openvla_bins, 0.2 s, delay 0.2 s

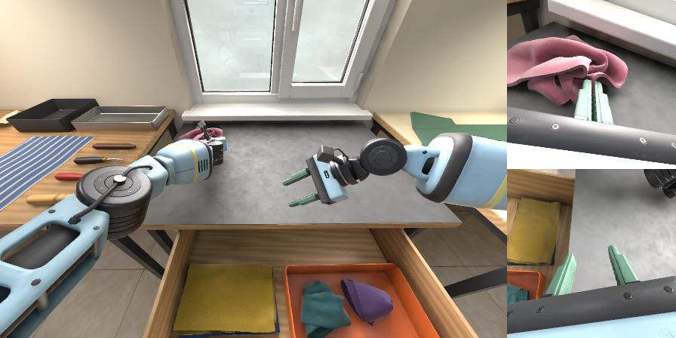R 99 62 445, -73 43 54, -18 -88 45, 49. L -187 -126 749, -25 -35 90, 96 -18 20, 3. Base. Head 0 43. Camera 611, 0 -73 -68

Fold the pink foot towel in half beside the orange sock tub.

128 123 127 141 124 124 113 131 127 123 125 137 139 0 128 128 128 128 128
